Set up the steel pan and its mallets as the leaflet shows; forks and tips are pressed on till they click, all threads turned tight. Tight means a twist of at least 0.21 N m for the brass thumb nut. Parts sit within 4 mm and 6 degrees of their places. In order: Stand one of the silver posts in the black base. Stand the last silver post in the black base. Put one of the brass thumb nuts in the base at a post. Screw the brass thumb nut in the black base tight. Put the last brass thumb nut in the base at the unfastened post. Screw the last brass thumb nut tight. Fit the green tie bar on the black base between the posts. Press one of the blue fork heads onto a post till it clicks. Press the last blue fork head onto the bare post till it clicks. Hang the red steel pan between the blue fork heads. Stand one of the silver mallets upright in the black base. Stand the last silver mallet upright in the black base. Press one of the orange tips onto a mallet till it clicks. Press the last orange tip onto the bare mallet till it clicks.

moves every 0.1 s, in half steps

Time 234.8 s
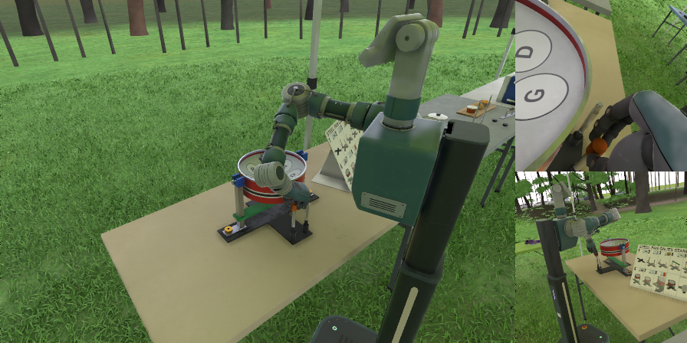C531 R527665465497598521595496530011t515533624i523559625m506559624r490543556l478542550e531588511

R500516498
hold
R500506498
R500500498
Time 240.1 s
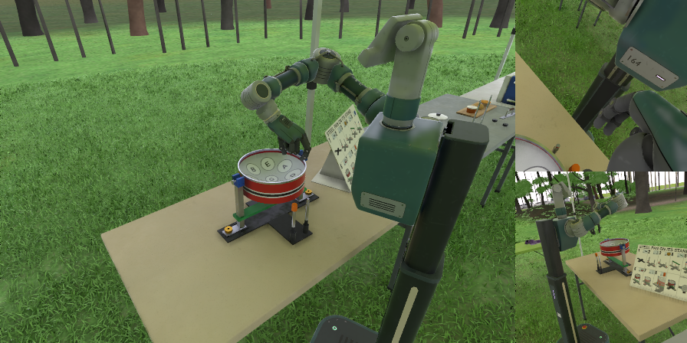C531 R525616474510599511583498445050t515514624i524579626m506579626r490540566l479539559e555563529

R486476564499568504500e576502550
R485488568499568504500e579506547
R486496573499568504500e580512543
R485500575499568504500e577516538
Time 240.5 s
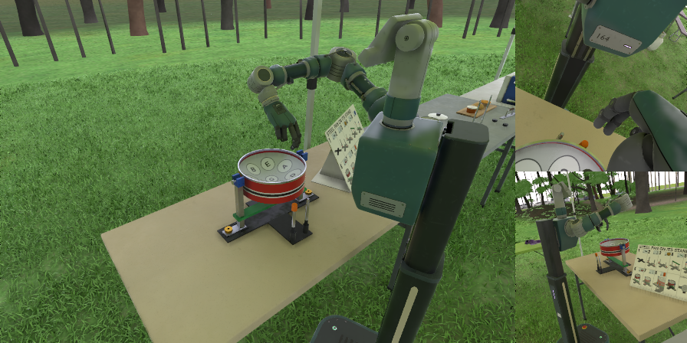C531 R522614489512599504547498412050t515514624i524579626m506579626r490540566l479539559e572564538

R485500575501568504500e577514532
R485500575501568504500e574516527
R485500575500566506500e573516522
R485500575502566507500e570514518
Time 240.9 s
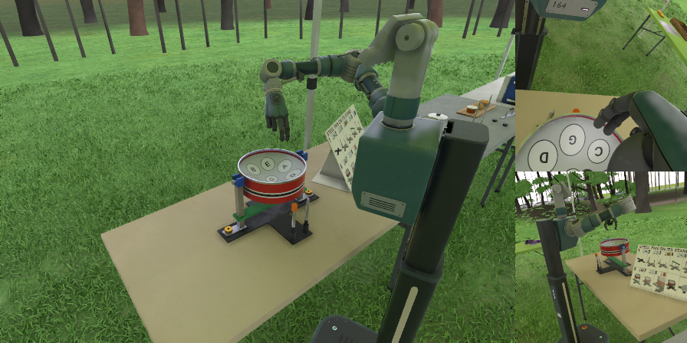C531 R518614506509600498499498400050t515514624i524579626m506579626r490540566l479539560e587567544

R486498573503568505500e565512512
R486498573503568505500e562512509
R483500574505568505500e556510506
R485500575505568503500e553506503
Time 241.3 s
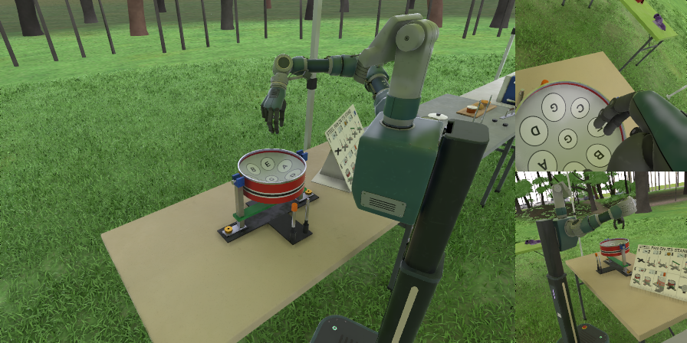C531 R515614522505600496451499413050t515514624i524579626m506579626r490540566l479539560e601569546

R486500573505568503500
R486498571505566503500
R486500571505566503500
R485498566505568503500e530498497
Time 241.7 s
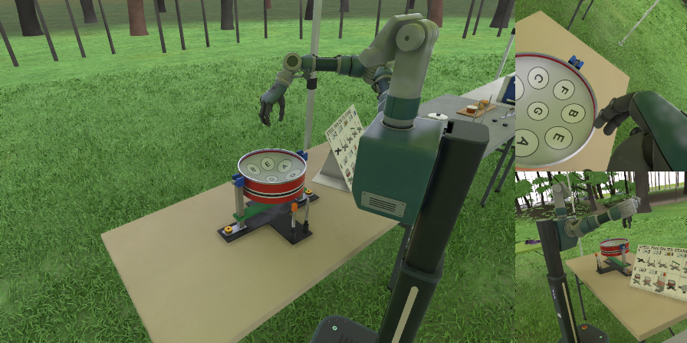C531 R512614538502600497416500446050t515514624i524579626m506579626r490540566l479539560e609571546

R488498557508566502500e528492495
R491498543508558502500e519496497
R495500521504536501500e513504499
R499500506
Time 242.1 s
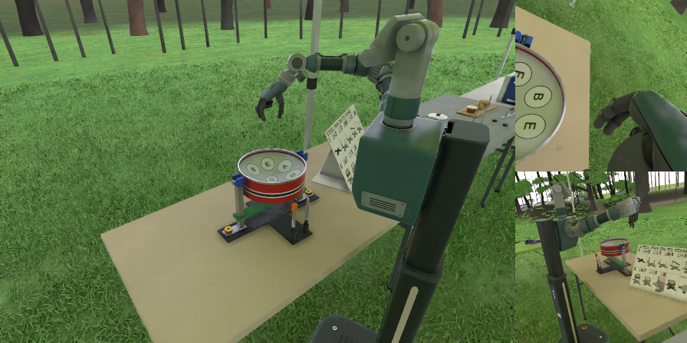C531 R510614546500600499403500477050t515514624i524579626m506579626r490540566l479539560e614570546

hold
hold
R501498494
hold
R501498494
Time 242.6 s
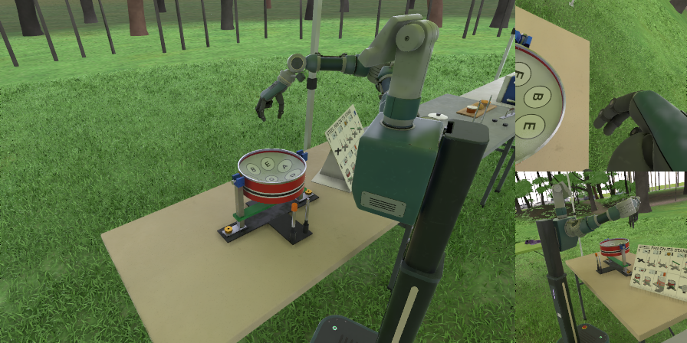C531 R510614546500600499403500477050t515514624i524579626m506579626r490540566l479539560e614570546

R501498494
hold
hold
R499516529501524502500
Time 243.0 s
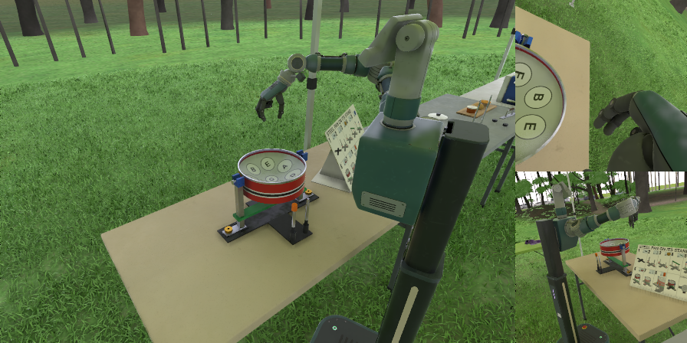C531 R510614546500600500402500478050t515514624i524579626m506579626r490540566l479539560e614570545

R496534563501548504500e513526505
R497548586500562506500e513532507
R497552592500564506500e509530506
R497550586502564507500e501522504
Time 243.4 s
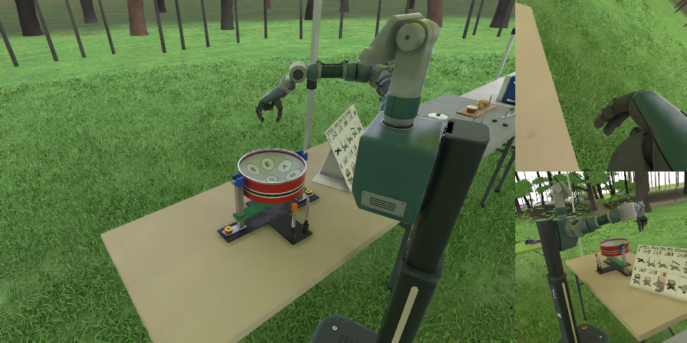C531 R510624565496600500402496522050t515514624i524579626m506579626r490540566l479539560e616575547

R498548580505562505500e495520505
R500544572505558505500e490520506
R501544568505554505500
R506544565505554505500
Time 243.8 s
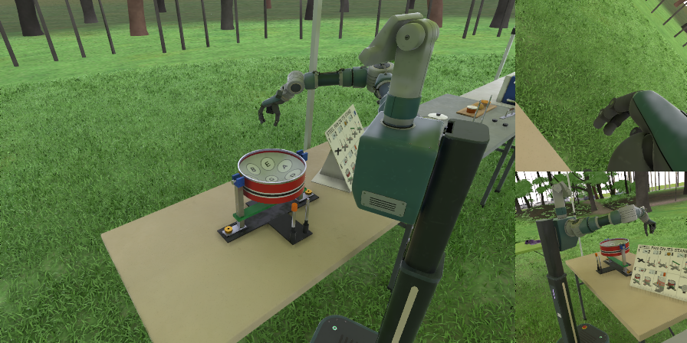C531 R510634581494600504420492559050t515514624i524579626m506579626r490540566l479539560e614578548

R509546562505554503500
R513550561505556503500
R516554560505558503500e467526506
R524558560507562504500e466528506
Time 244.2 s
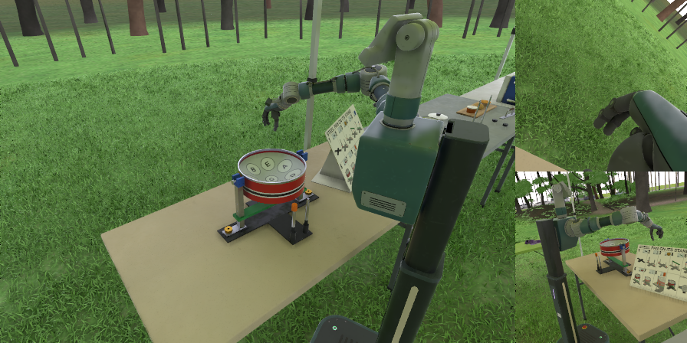C531 R513645595494599509450489586050t515514624i524579626m506579626r490540566l479539560e608582549

R530564559507564504500e455526505
R537566557508566502500e452522502
R543570550508568500500e444524500
R549570541508570500500e445530498
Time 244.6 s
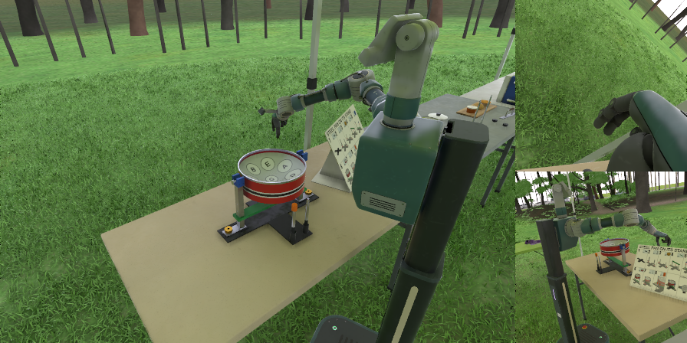C531 R521660607499599516496484599050t515514624i524579626m506579626r490540566l479539560e599586549

R556570531508570500500e447536497
R564570522509570498500e448540495
R568570515509568498500e446542493
R570570507507566498500
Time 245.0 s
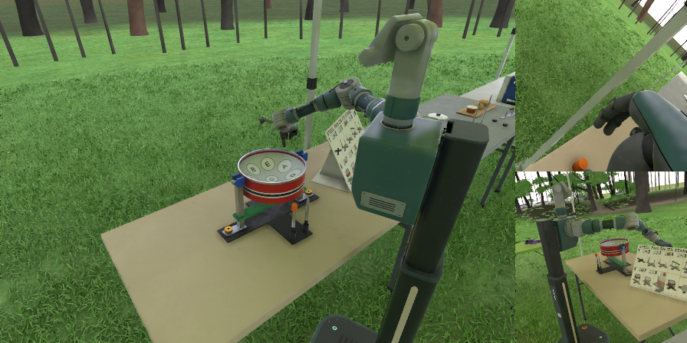C531 R535675612509598519543479588050t515514624i524579626m506579626r490540566l479539560e588594549

R567568505505562497500
R549564500505546497500
R531556500503528497500
R513532497
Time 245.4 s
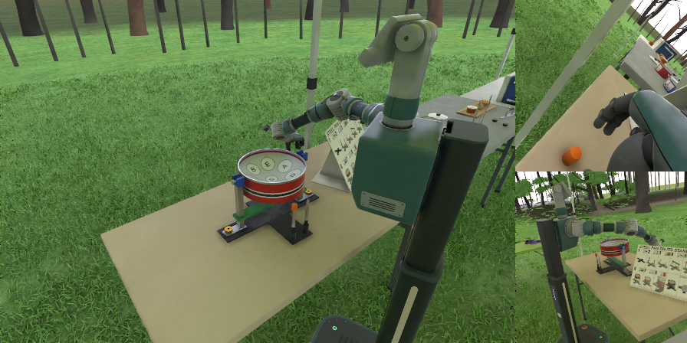C531 R544688613516597517566476571050t515514624i524579626m506579626r490540566l479539560e581604546

R505510497500504500500
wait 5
R500496498
hold
hold
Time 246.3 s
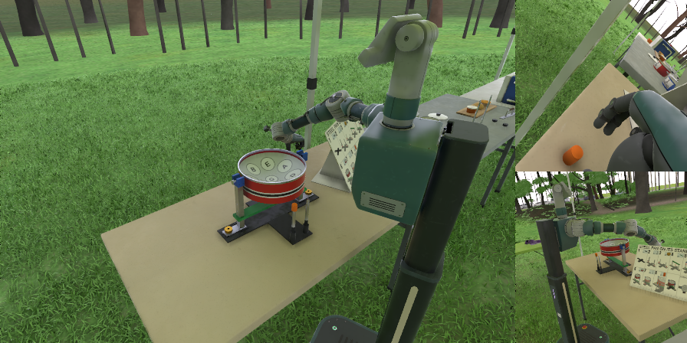C531 R544689613516597517567476570050t515514624i524579626m506579626r490540566l479539560e580606546

hold
R499516506t500505500i500495500m500495500
R497536514
R495544511t500505500i500494500m500494500
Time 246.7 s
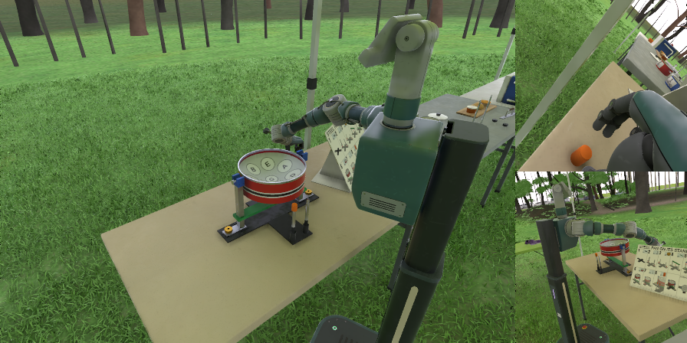C531 R544694615516597517567477570042t515518624i524575626m506575626r490540566l479539560e577609544

R497538503t500504500i500494500m500494500
R500528498502500499500t500504500i500494500m500494500
R503516497t500504500i500494500m500494500
R503506497t500504500i500494500m500494500
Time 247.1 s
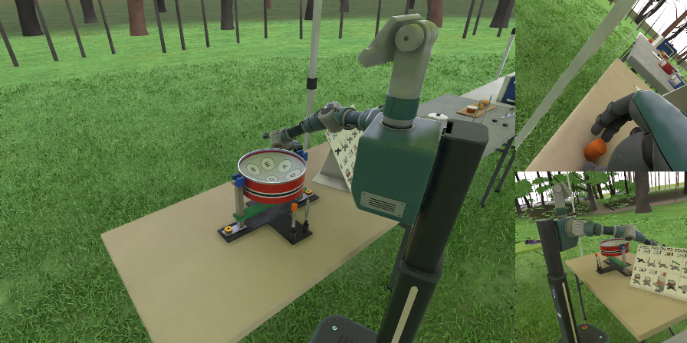C531 R544699616517597518567476570031t515522624i524568626m506568626r490540566l479539560e573615542

R503500497t500504500i500494500m500494500
Rt500505500i500494500m500494500
Rt500505500i500493500m500494500
Rt500505500i500493500m500494500
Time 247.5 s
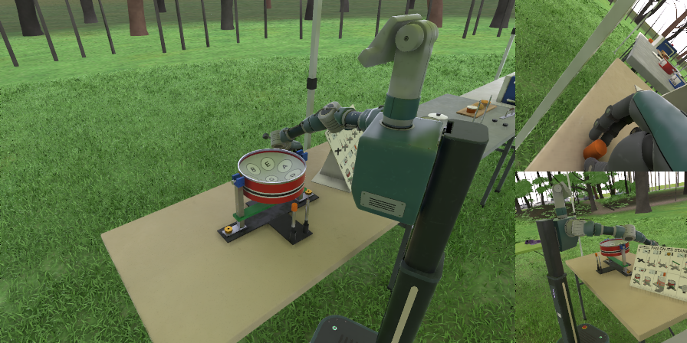C531 R544699616517597518567475570018t515528625i524560626m506560626r490540566l479539560e573616541

Rt500505500i500493500m500494500
Rt500501500i500493500m500499500
Rt500503499i499497499m500498499
Rt501511497i498495498m500494497r500500499l500500499
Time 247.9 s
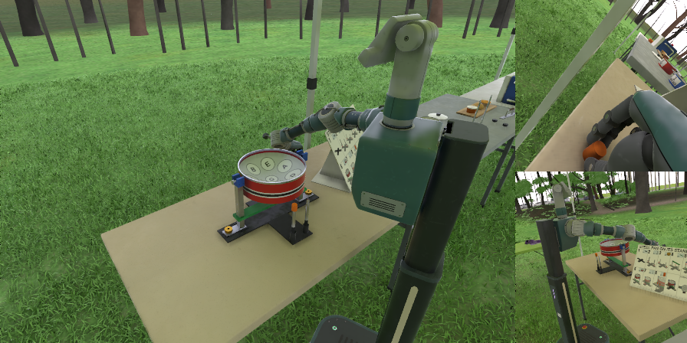C531 R544699616517597518567475570014t515528625i524555626m506558626r490540566l479539560e573616541

Rt502519494i498493496m500491495r500500497l500500497
Rt502518495m500492496l501500497
Rr500500497
Rr500500497l501501498
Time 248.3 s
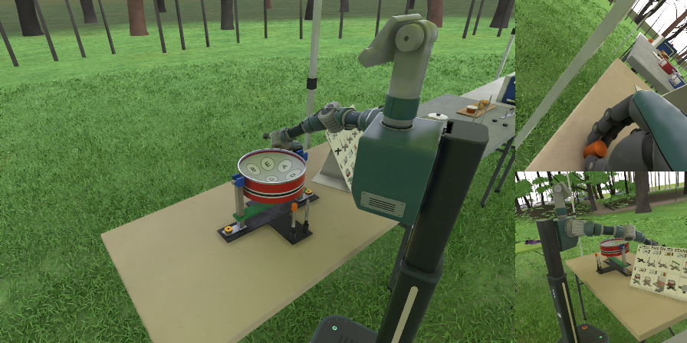C531 R544699616517597518567475570012t515530624i524555625m506557625r490540563l479539557e573616541

Rt501517495l501501498
R501494496t501518495i498492497m499492497r500500497l500500498
R499480496r500500497l500500498
R496460493l500500498e506470508
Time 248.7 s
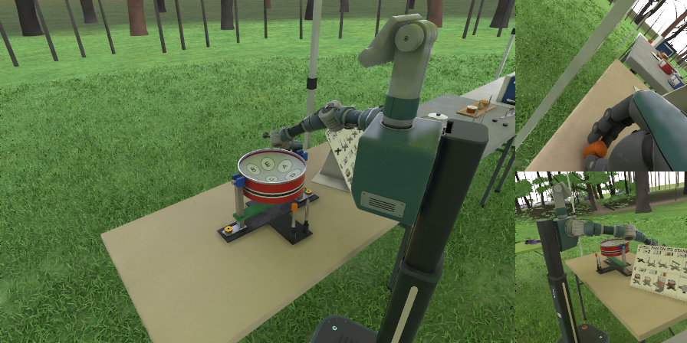C531 R543697616517597518567475570012t515530624i524555625m505557625r490540559l479540554e573615542

R487436486t501518494r500501498l500501498e509454513
R482418483r500501498l500501498e513444514
R484412483
R489408487t501520494i498490497m500490496r500501499l500501499
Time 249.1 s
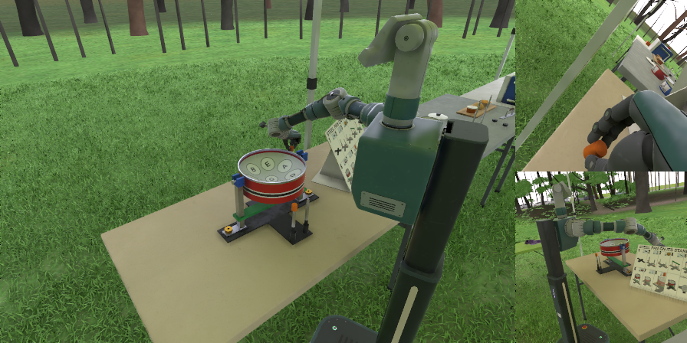C531 R540681613517597518567475570011t515530624i524556625m505557626r490541557l478541552e577603545

R494394492t501522493i497489496m500489495l500501499
R499378498r499501499
R500372498t501522492r499501499e528436505
R501374496r499502499e520440503
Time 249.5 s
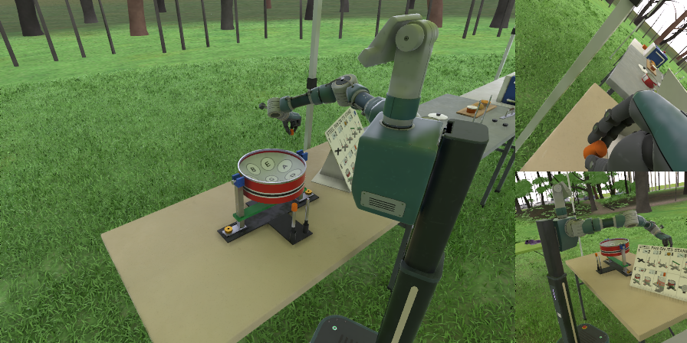C531 R539656613516597518567476570011t515530624i523556626m506557626r490542556l478542551e584591548

R501382496e516450500
R500394498e513458497
R502414499
R501434496
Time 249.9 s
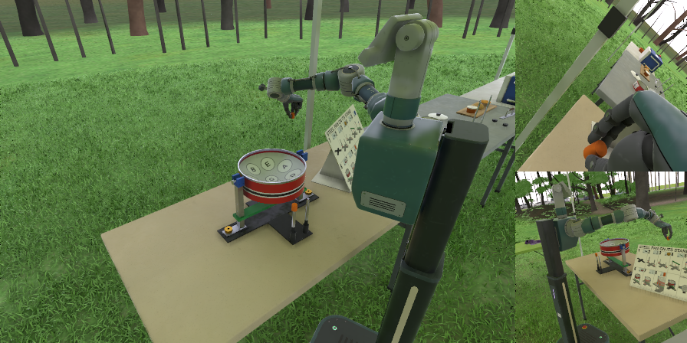C531 R540636613516597517567476571011t515530624i523556626m506557626r489543556l478542551e587581547

R501464496
hold
R500498498
hold
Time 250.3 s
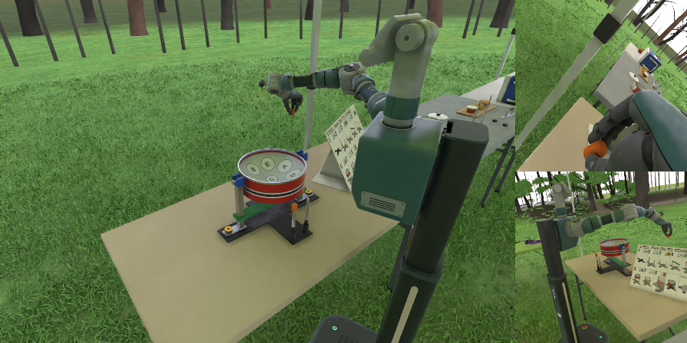C531 R540633613517597517567476571011t515530624i523556626m506557626r489543556l478542551e588579547

B499501500
B497505500
B494512500
B489521501
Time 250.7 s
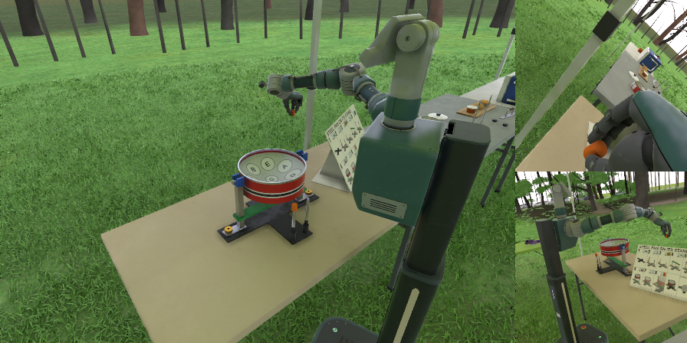C531 R539633610517597517567476571011t515530624i523556626m506557626r489543556l478542551e588579545

B484531502
B479539502
B476546502
B473552502
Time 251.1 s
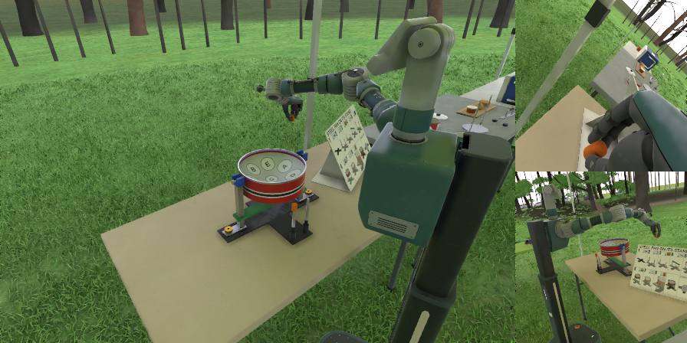C531 R537633590516597518566476571011t515530624i523556626m506557626r489543556l478542551e586579528

B471557503
B469560503
B467561503
B467562503
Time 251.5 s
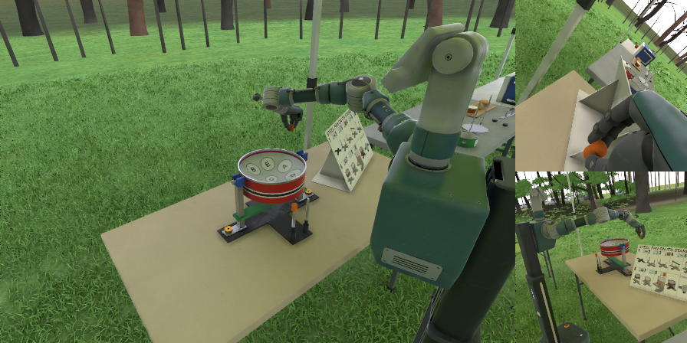C531 R533633561516597518566476571011t515530624i523556626m506557626r489543556l478542551e583579500

B467562503
B468561503
B470557502
B472553502
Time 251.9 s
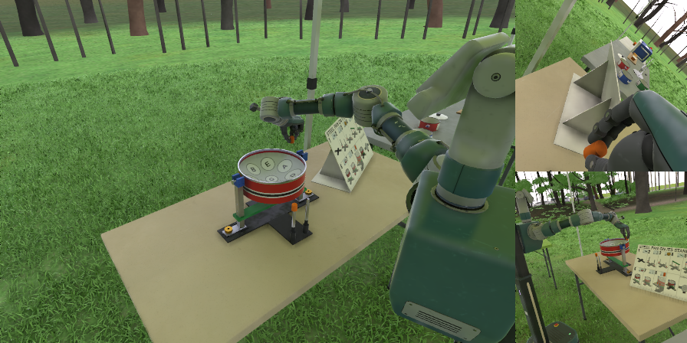C531 R530633532516597518565476572011t515530624i523556626m506557626r489543556l478542551e580579471

B475547502
B479541502
Rt500522493 B483533502
B487525501
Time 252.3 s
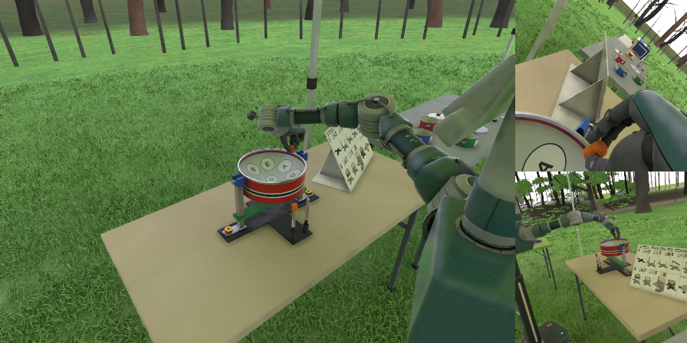C531 R529633513516597518565476572011t515530624i523556626m506557626r489543556l478542551e579579451

B492515501
B497507500
hold
hold
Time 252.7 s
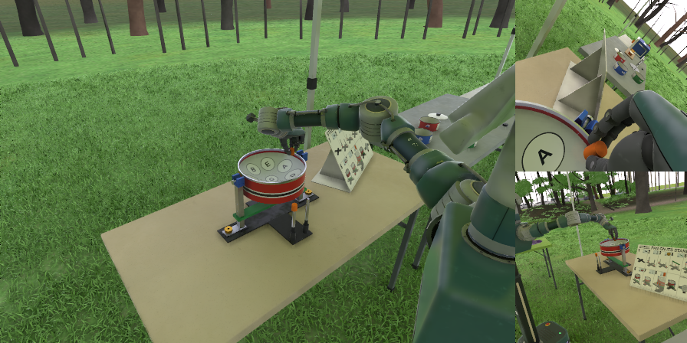C531 R528633511516597518565476572011t514530625i523555626m506557626r489543556l478542551e578579446

hold
hold
hold
hold
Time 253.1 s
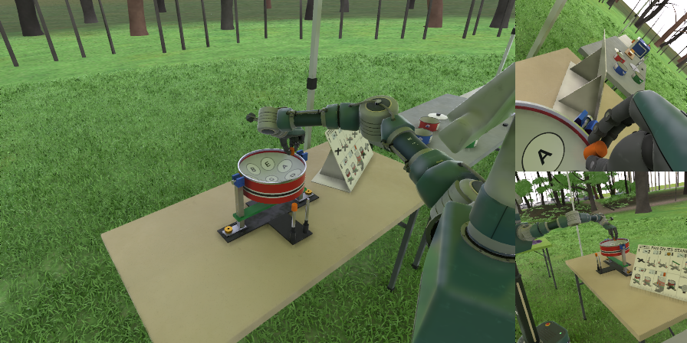C531 R528633510516597518565476572011t514530625i523555626m506557626r489543556l478542551e578579446

hold
R514498462498496501500
R526498422495492503500
R538496390493488504500
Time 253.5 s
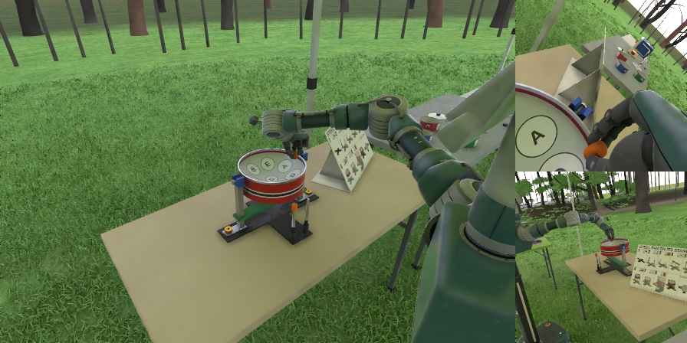C531 R531633500514598517562478575011t514530625i523555626m506557626r489543556l478542551e585579447

R541500378491488504500
R539516378491488504500e567506503
R534538389491488504500
R525572426491490502500
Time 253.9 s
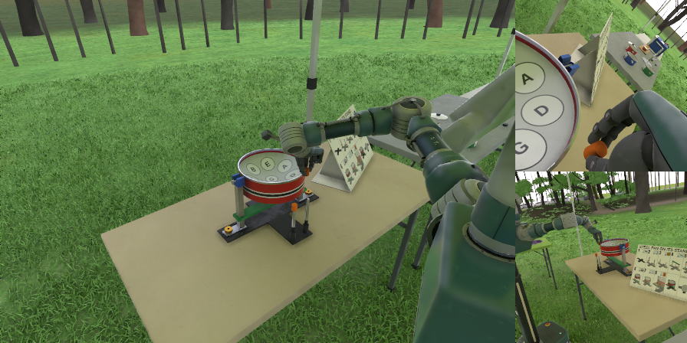C531 R538638477510599513555484582011t514530625i523555626m506557626r489543556l478542551e600580448

R513596464494494500500
R505592489
R501568494498498500500e491514502
R501536496t502522492i499490496
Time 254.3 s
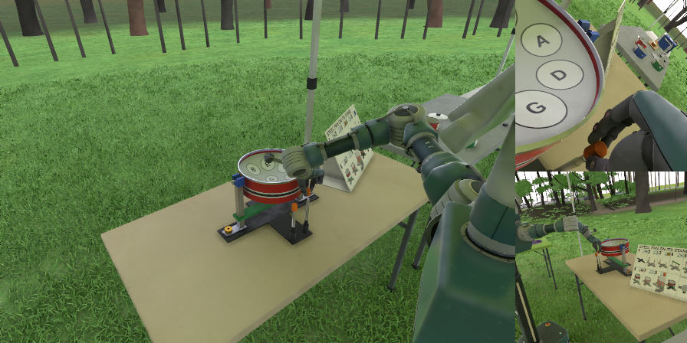C531 R539656475510599511553486583011t514530625i523555626m506557626r489543556l478542551e599585449

hold
hold
hold
hold
hold
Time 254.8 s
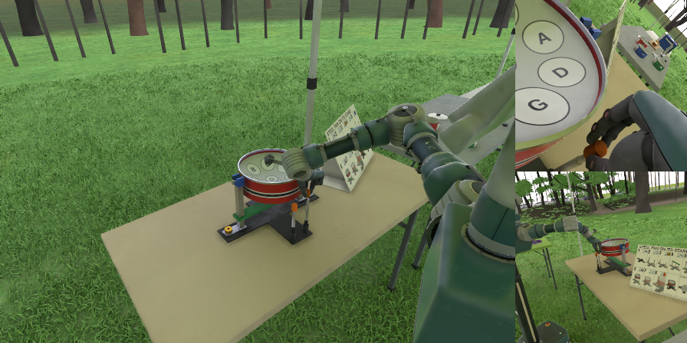C531 R539656475510599510553486583011t515531624i525554625m506557626r489543556l478542551e599585449

hold
R500498498
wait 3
R505506497
R509510496
R509512496
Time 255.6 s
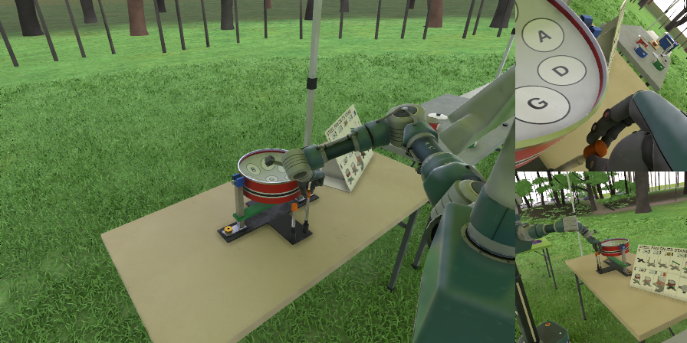C531 R540657475510599510553486583011t515531624i525554625m506557626r489543556l478542551e600586449

R505510497
R501512496t503522492
R501512496
R501510496
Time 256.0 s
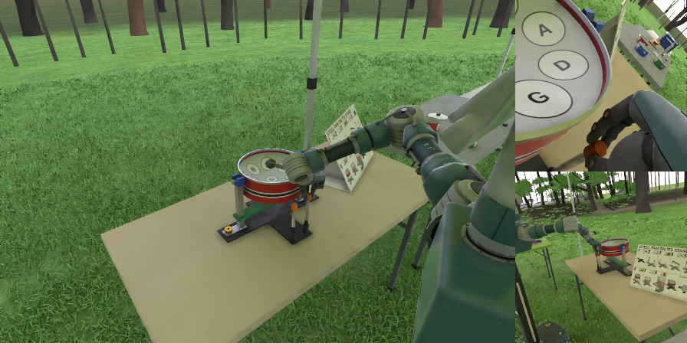C531 R540660475510599511553486583010t516531624i525555625m506557626r489543556l478542551e599587449

R500508498
hold
R500502498
hold
hold
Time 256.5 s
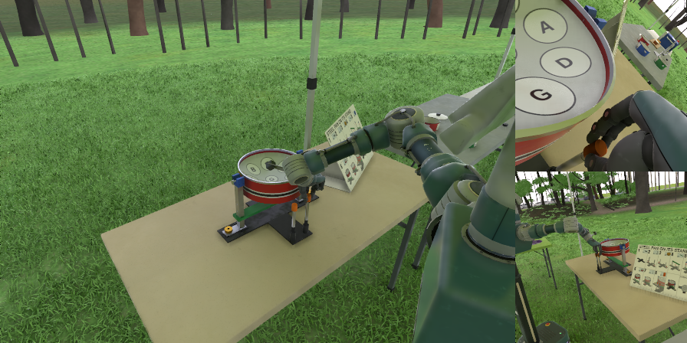C531 R540661475510599511553486583010t516531624i525555626m506557626r489543556l478542551e599587449

R501508496
R499516496500500498500t500521493
R500520498
R500520498
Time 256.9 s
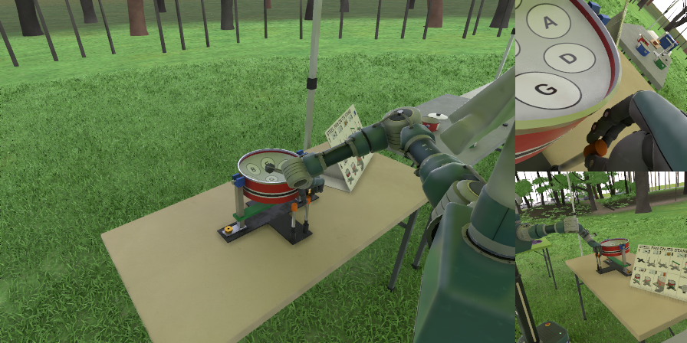C531 R540664475510599511553485583010t516531624i525555625m506557626r489543556l478542551e598588449

R502518499
R502516499
R503516497
R503514497
R502508499
